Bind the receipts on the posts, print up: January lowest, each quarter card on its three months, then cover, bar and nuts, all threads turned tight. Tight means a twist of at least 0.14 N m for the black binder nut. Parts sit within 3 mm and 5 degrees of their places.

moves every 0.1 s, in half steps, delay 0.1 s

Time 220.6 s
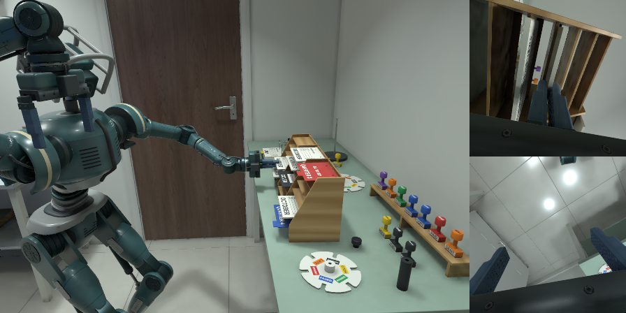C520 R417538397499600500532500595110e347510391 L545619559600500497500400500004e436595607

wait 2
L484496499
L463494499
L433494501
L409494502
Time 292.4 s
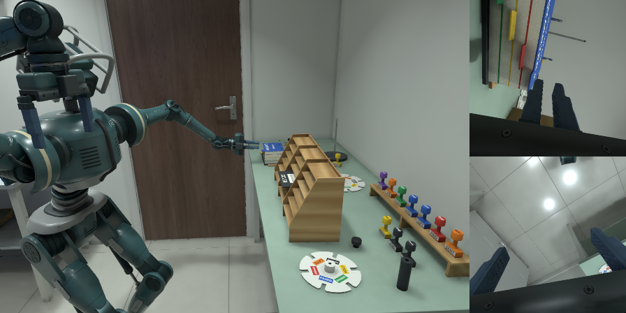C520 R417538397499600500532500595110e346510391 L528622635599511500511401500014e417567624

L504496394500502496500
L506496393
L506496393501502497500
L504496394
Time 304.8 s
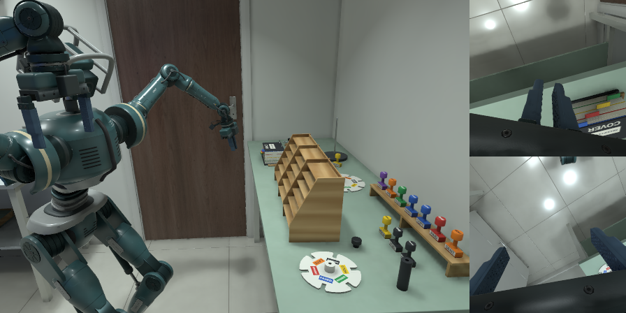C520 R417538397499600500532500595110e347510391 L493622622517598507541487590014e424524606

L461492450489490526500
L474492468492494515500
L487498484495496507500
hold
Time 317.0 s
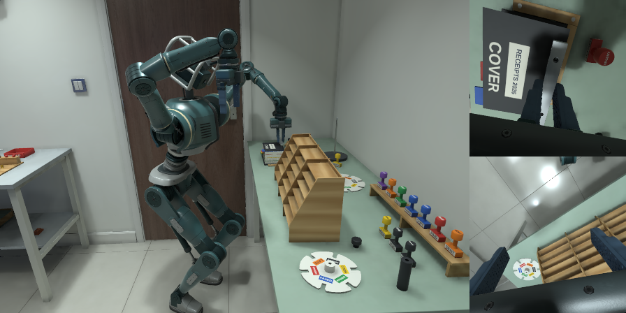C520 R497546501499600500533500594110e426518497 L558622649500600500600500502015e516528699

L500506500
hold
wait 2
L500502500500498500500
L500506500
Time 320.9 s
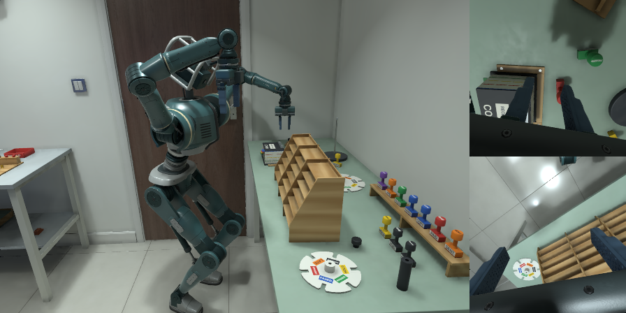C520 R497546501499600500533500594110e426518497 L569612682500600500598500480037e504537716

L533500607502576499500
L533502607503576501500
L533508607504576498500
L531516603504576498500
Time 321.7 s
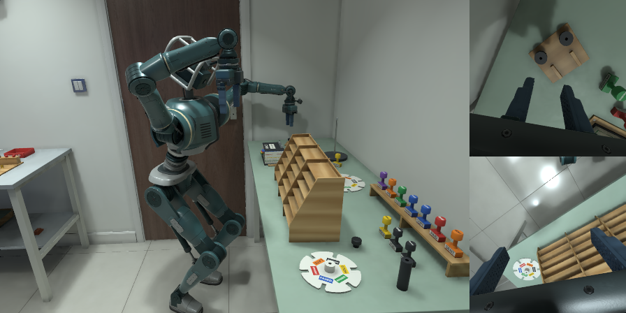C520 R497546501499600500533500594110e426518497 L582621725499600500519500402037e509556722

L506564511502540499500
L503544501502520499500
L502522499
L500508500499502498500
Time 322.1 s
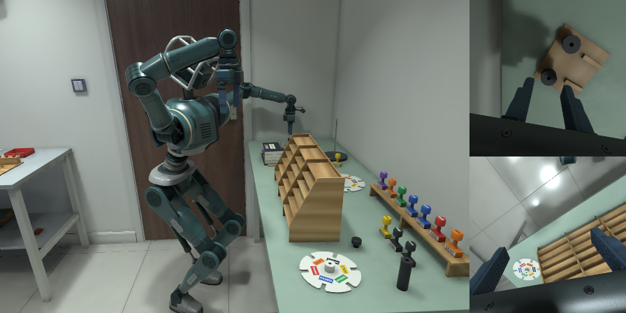C520 R497546501499600500533500594110e426518497 L583633727499600500495500400037e511559721

hold
hold
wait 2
L502498499
hold
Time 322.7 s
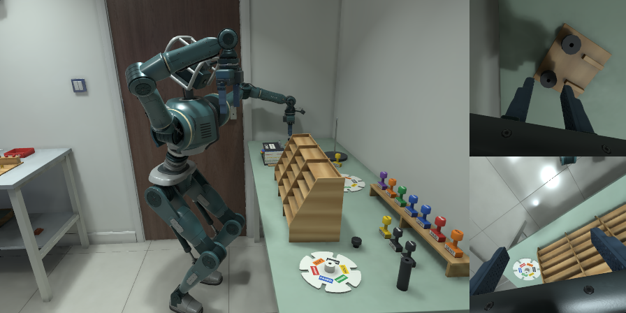C520 R497546501499600500533500594110e426518497 L583634727500600500494500400037e511559722

hold
L499500498
hold
hold
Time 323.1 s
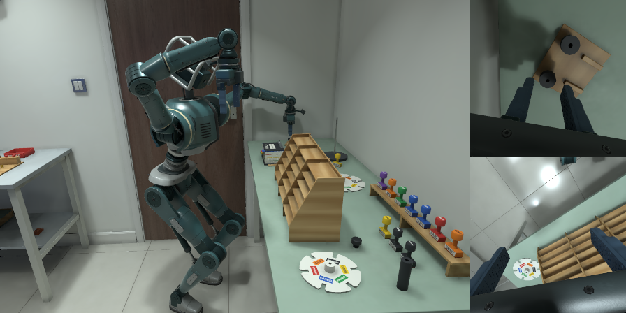C520 R497546501499600500533500594110e426518497 L583634726500600500494500400037e511559721

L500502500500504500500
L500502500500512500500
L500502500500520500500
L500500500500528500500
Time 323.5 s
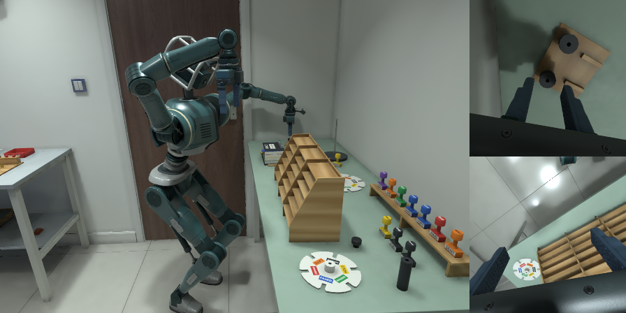C520 R497546501499600500533500594110e426518497 L583634726500600500488500401037e511559722

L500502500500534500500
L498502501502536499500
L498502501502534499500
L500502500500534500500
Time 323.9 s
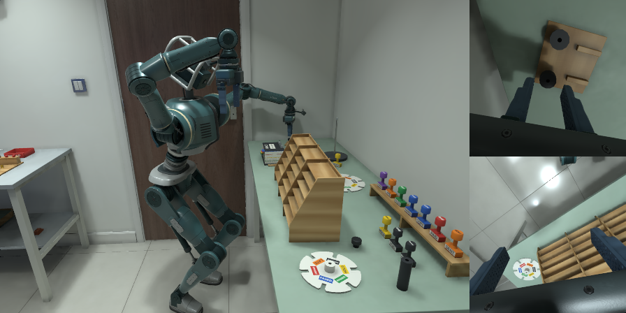C520 R497546501499600500533500594110e426518497 L583634726500600500464500407037e510560722

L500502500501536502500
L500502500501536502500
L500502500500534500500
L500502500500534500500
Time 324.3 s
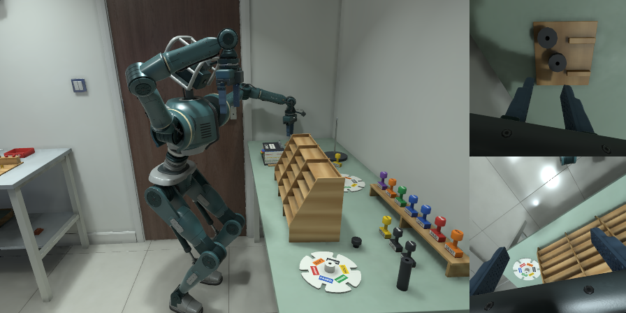C520 R497546501499600500533500594110e426518497 L583635726500600500438500421037e511560722

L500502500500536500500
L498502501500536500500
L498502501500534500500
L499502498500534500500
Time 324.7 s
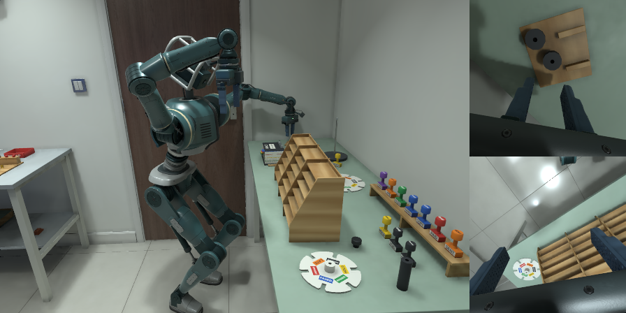C520 R497546501499600500533500594110e426518497 L583635727500600500422500438037e510561722

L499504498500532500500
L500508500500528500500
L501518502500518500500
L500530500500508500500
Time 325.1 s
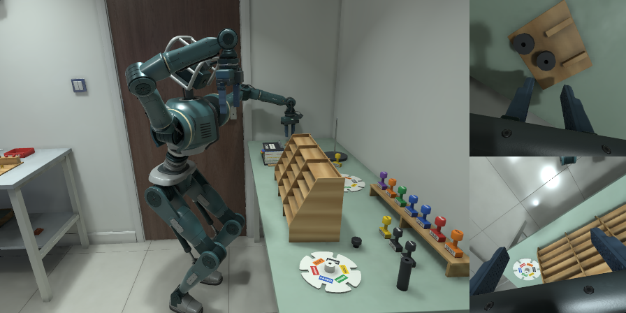C520 R497546501499600500533500594110e426518497 L583637726500600500410500457037e510562722

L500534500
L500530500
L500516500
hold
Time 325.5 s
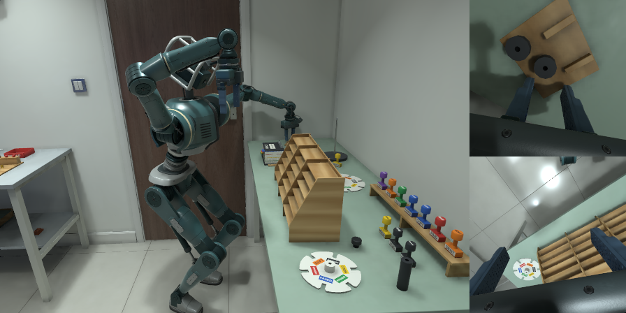C520 R497546501499600500533500594110e426518497 L583643726500600500409500458037e512563721

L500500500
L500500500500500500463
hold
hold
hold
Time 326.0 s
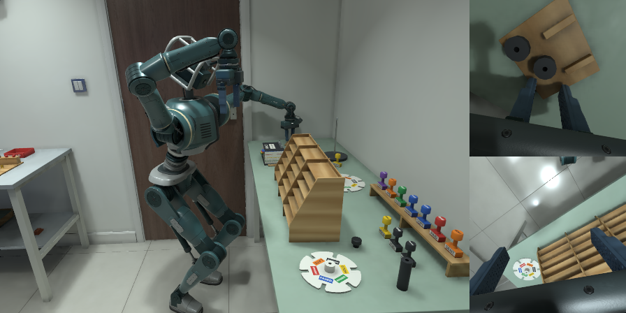C520 R497546501499600500533500594110e426518497 L583643726500600500409500458026e512563721

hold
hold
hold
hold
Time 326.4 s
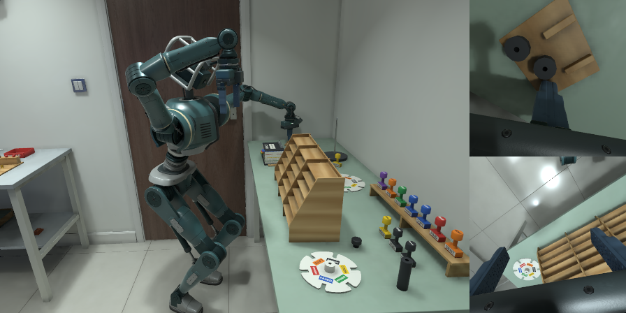C520 R497546501499600500533500594110e426518497 L583643726500600500409500458000e512563721

L500486500500500500536e494506505
L500470500e490504507
L502466499500494500500e488496504
L501470497500488500500e498492501
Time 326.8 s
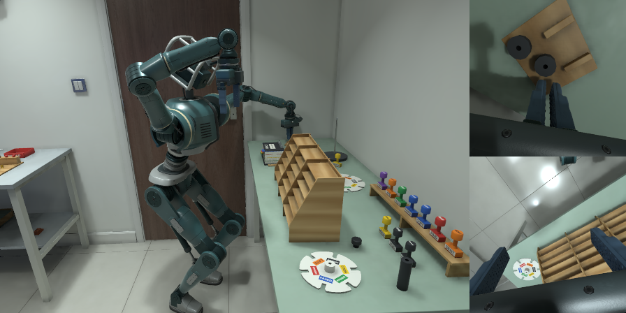C520 R497546501499600500533500594110e426518497 L583640726500600500409500458012e511563722

L503482496500478500500
L506492495500470500500
L508498494500464500500
L508498494500464500500
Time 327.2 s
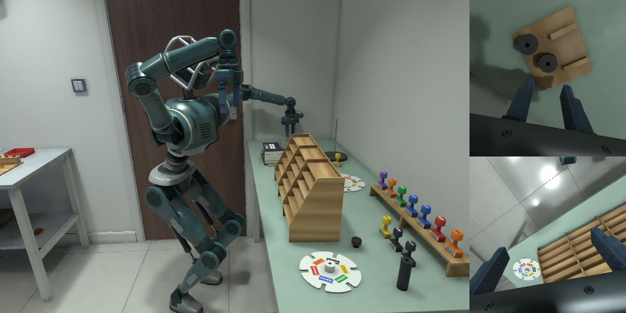C520 R497546501499600500533500594110e426518497 L584636726500600500416500445036e511561722

L505498493500464500500
L505498493500462500500
L505498493500462500500
L506498495500464500500
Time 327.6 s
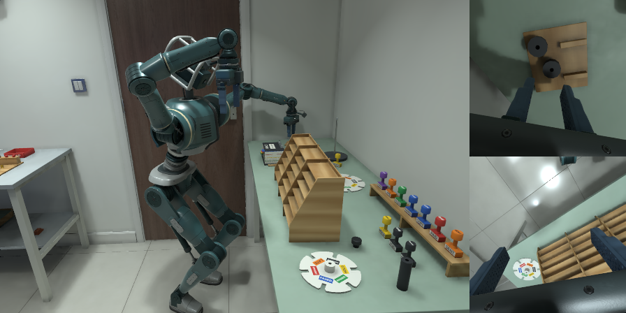C520 R497546501499600500533500594110e426518497 L585635724500600500435500424036e513559720

L508498494500464500500
L508498494498462501500
L506498495500462500500
L508496494499464498500
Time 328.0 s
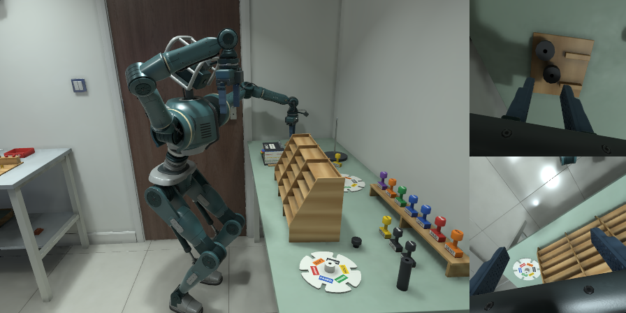C520 R497546501499600500533500594110e426518497 L586635723499600500459500409036e515558718

L507496492499466498500
L506498495500468500500
L504500495500474500500
L503500496500484500500
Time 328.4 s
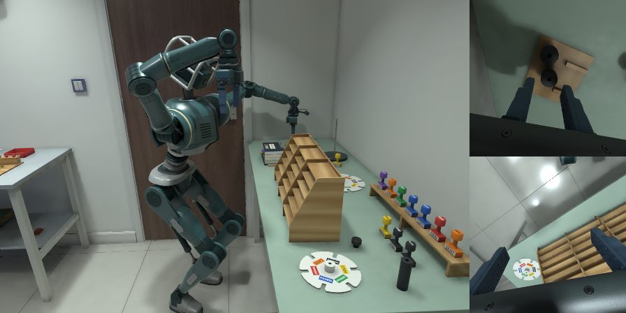C520 R497546501499600500533500594110e426518497 L588634721500600500483500401036e516556717

L499500498500492500500
hold
hold
hold
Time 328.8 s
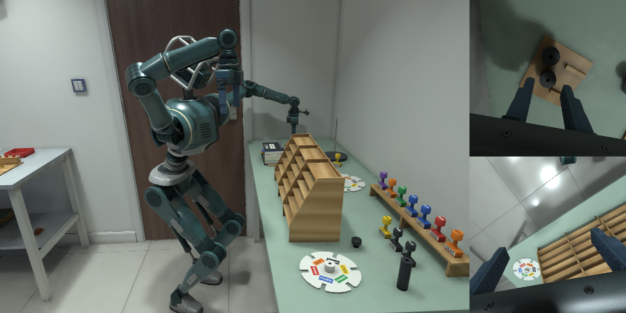C520 R497546501499600500533500594110e426518497 L588634721500600500492500400036e516556717

L500510500
L500520500
L500530500
L500532500500502500500
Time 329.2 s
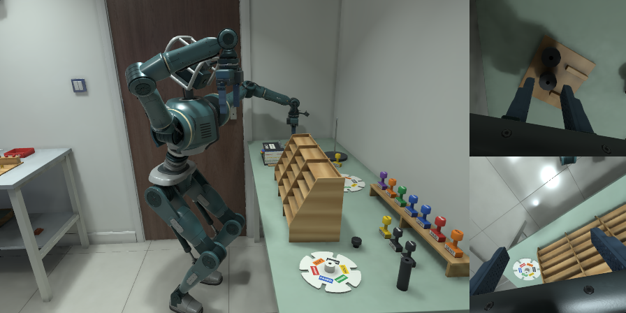C520 R497546501499600500533500594110e426518497 L588637721500600500491500400036e517556716

L500530500
L500522500
L500512500
hold
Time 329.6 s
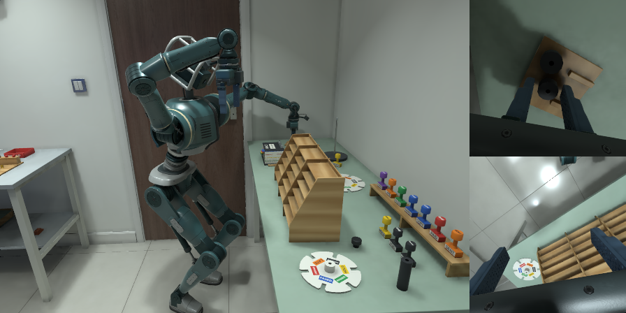C520 R497546501499600500533500594110e426518497 L588643721500600500491500400036e519558716

hold
L500500500500500500464
hold
hold
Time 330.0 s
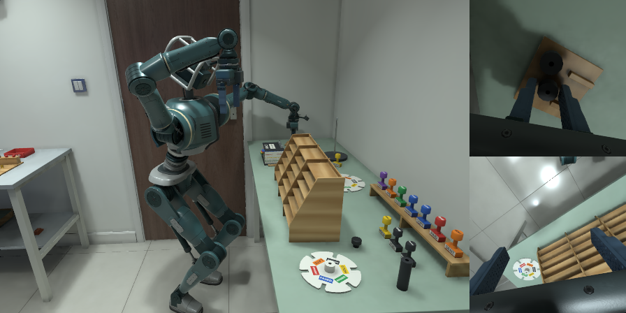C520 R497546501499600500533500594110e426518497 L588643721500600500491500400026e519559716

hold
hold
hold
L500484500
L500464500500498500500
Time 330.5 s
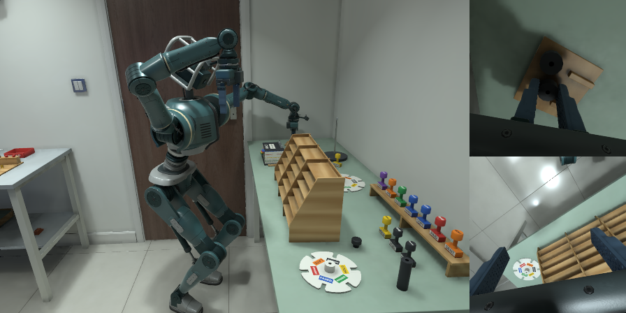C520 R497546501499600500533500594110e426518497 L588643721500600500491500400024e519559716

L498434496500488500500e480484510
L495412491500474500500
L490402476498452501500
L481404458498432501500
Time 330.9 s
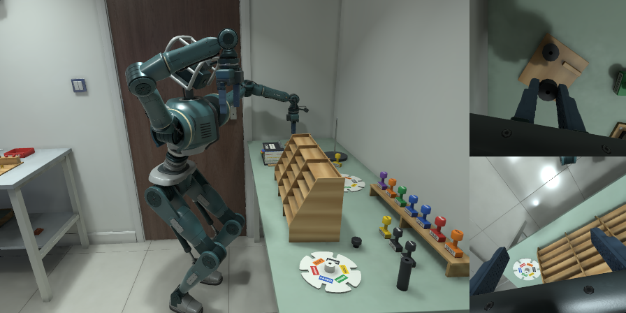C520 R497546501499600500533500594110e426518497 L587625718500600500511500401024e513553718

L470420439500420500500
L462440423498414501500
L457462409498410501500
L456480401499410503500
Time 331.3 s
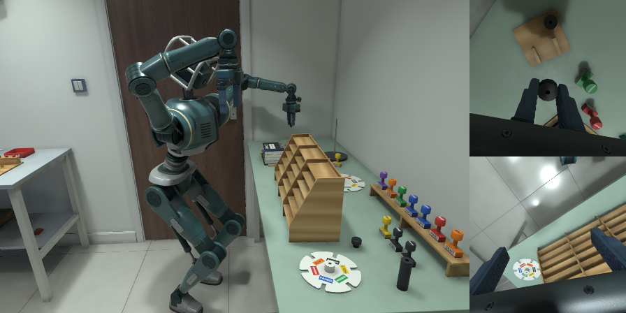C520 R497546501499600500533500594110e426518497 L579611703501600500567500425024e506543718

L455492400498410501500
L454498398498410501500
L452500399496408502500
L454502398496408500500
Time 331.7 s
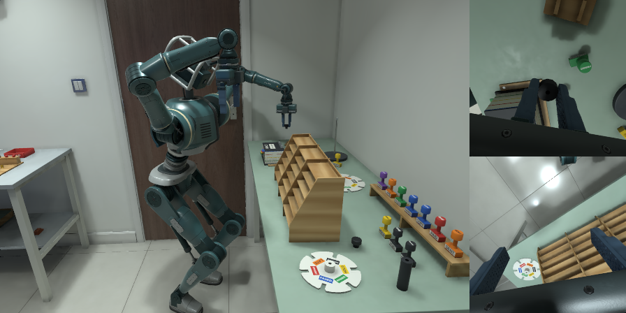C520 R497546501499600500533500594110e426518497 L570610684500600501597500474024e504534714

L455502400497410499500
L457502403498414501500e508460455
L467510423498426501500e512478467
L477522447498442501500
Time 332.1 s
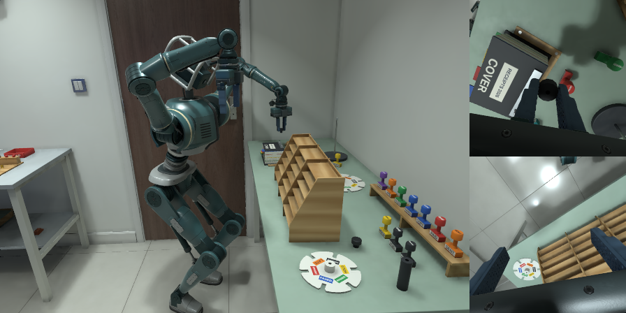C520 R496546501499600500533500594110e426518497 L560610664500600501593500538024e504522703

L487532471498466501500
L496532488497486499500
L502522499
hold
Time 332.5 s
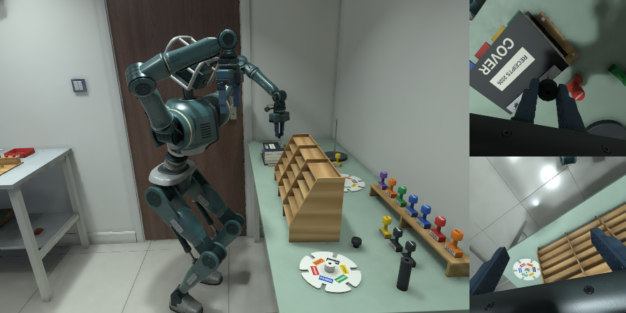C520 R497546501499600500533500594110e426518497 L557616659500600500582500557024e507520698

L500500500500500500500
hold
L500500500
L500506500
L503510501
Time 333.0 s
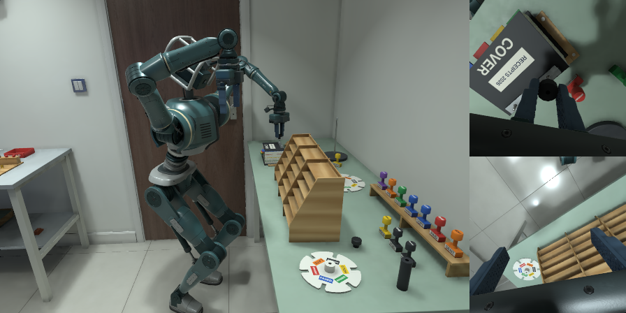C520 R497546501499600500533500594110e426518497 L557617659500600500582500557024e508521698

L501512502
L500510500
L500510500
L500508500
